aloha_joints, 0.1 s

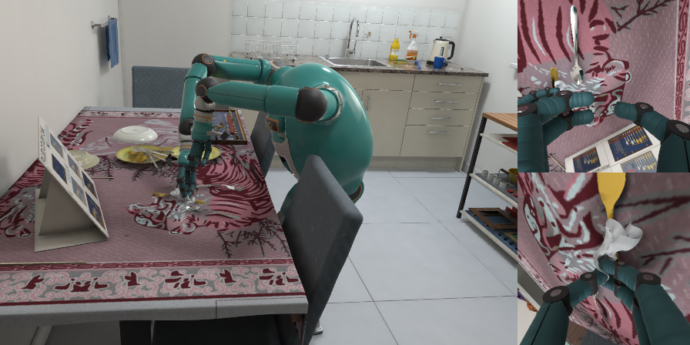R joints 127 23 -120 82 -62 14 17, 528 163 29, 15 57 -81, -57 -62 -54, 0, tips 0 -5 145, 12 3 147, -12 3 148. L joints 108 87 -75 108 -84 84 106, 516 309 184, 14 2 -99, 51 86 9, 21, tips 0 20 130, 12 -18 130, -12 -18 130. Torso joints 398. Base. Camera 744 1532 690, -30 -87 -38, -95 31 6
[1.889, 1.514, -1.314, 1.885, -1.473, 1.462, 1.843, 0.17, 0.000, 0.020, 0.130, 0.012, -0.018, 0.130, -0.012, -0.018, 0.130, 2.209, 0.399, -2.088, 1.430, -1.076, 0.238, 0.294, 0.00, 0.000, -0.005, 0.145, 0.012, 0.003, 0.147, -0.012, 0.003, 0.148, 0.398, 0.000, 0.000, 0.000]

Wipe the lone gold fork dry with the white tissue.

[1.889, 1.514, -1.314, 1.885, -1.473, 1.462, 1.843, 0.17, 0.000, 0.021, 0.130, 0.012, -0.018, 0.130, -0.012, -0.018, 0.130, 2.315, 0.301, -2.209, 1.479, -1.080, 0.126, 0.442, 0.00, 0.000, 0.008, 0.139, 0.012, -0.007, 0.142, -0.012, -0.009, 0.142, 0.398, 0.000, 0.000, 0.000]
